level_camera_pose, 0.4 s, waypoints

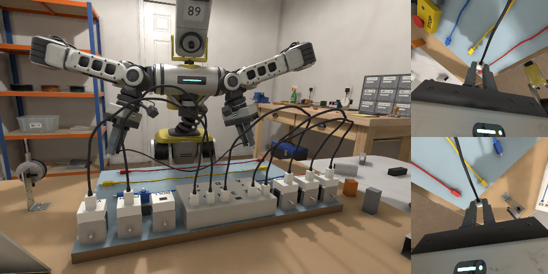R -250 176 578, -28 93 -24, -14 -28 -95, 15. L 152 176 710, 36 93 -4, -68 29 68, 15. Base. Camera 285, 1 22 97, 100 -3 0
R437544394472593476486472405015 L538544427536593496432529568015 B500500500

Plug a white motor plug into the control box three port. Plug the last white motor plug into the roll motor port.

R443540380495593464453466418000 L537540411525593473414534537000
